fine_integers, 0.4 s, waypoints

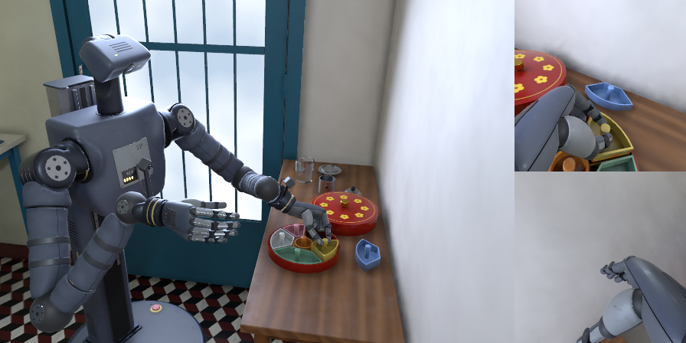R 535 -114 300, 66 74 -12, 74 -62 25, 96, tips 15 -12 123, 21 106 124, 4 106 125, -13 107 122, -28 104 102. L 615 238 64, 65 -32 -69, -45 -89 -1, 4, tips 15 -32 124, 16 -58 126, 7 -45 63, -10 -43 56, -21 -40 52. Camera 1035 -767 786, -49 76 -43, 83 55 1
53463,-11352,30041,-17900,-11004,-17818,9600,1493,-1201,12307,2112,10565,12424,394,10633,12532,-1256,10669,12163,-2816,10436,10223,61486,23798,6440,26574,-6455,11522,396,1537,-3231,12419,1583,-5765,12572,680,-4490,6256,-987,-4330,5648,-2081,-3995,5207

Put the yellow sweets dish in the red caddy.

53452,-11323,30057,-17894,-11011,-17811,9600,1492,-1201,12307,2112,10562,12425,393,10631,12533,-1256,10666,12164,-2815,10434,10224,61649,23918,5040,26567,-6450,11525,0,1614,-4416,12056,1779,-4606,12146,677,-4493,6249,-999,-4345,5603,-2025,-3989,5248
